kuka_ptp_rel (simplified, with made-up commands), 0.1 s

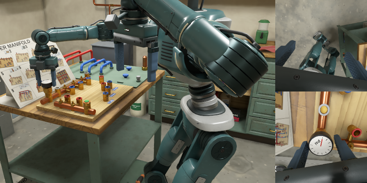R joints 84 24 -82 53 82 -91 131, 613 -210 972, 0 0 -100, -98 21 0, 57. L joints 128 78 -87 129 -57 115 -86, 270 309 1186, 0 1 -100, 58 -82 0, 110. Torso joints 429. Base. Camera 340 953 1399, -11 -92 -39, -99 12 0

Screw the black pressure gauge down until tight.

R: PTP_REL {A1 0.01, A2 0.05, A3 0.18, A4 0.13, A5 -0.08, A6 -0.12, A7 -11.91}
L: PTP_REL {A1 0.10, A2 -0.13, A3 0.06, A4 -0.18, A5 0.12, A6 0.12, A7 0.03}
SET_torso({t1 -1.2})
